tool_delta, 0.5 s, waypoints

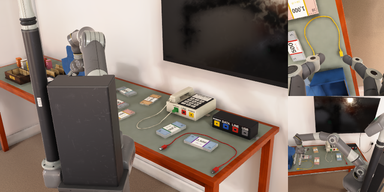R -382 727 1857, 1 100 0, -88 1 -48, 42, tips 0 -38 176, 30 125 157, 0 26 178, -30 125 157. Base. Camera 905, -2 40 92, 100 5 0

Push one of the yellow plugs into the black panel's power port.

R447526575500499480474t500517497i500496503m500482494r500496503 B500500500
